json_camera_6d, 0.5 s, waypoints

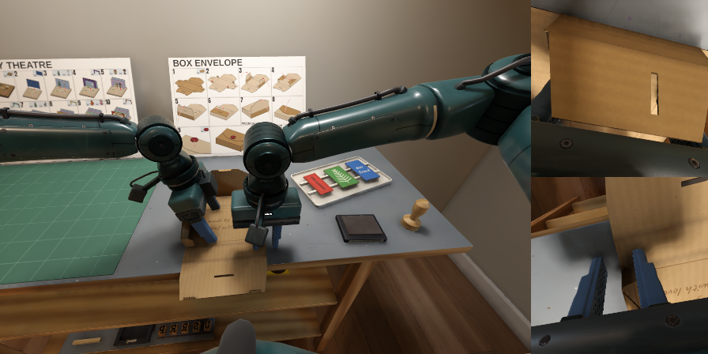R 0 127 416, -1 78 62, -100 5 -8, 28. L -116 94 461, 25 74 62, -10 -61 78, 80. Base. Head -6 38. Camera 373, 0 -79 -62
{"right": {"position": [0.000, 0.127, 0.416], "rotation": [0.094, 0.619, -0.780, -0.996, 0.054, -0.078], "gripper": 0.028}, "left": {"position": [-0.116, 0.094, 0.461], "rotation": [-0.962, 0.261, 0.078, -0.104, -0.614, 0.782], "gripper": 0.080}, "base": [0.000, 0.000, 0.000], "head": [-0.105, 0.664]}

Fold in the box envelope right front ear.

{"right": {"position": [-0.001, 0.120, 0.426], "rotation": [0.104, 0.617, -0.780, -0.995, 0.059, -0.086], "gripper": 0.028}, "left": {"position": [-0.116, 0.102, 0.467], "rotation": [-0.963, 0.257, 0.078, -0.102, -0.619, 0.779], "gripper": 0.080}, "base": [0.000, 0.000, 0.000], "head": [-0.104, 0.663]}
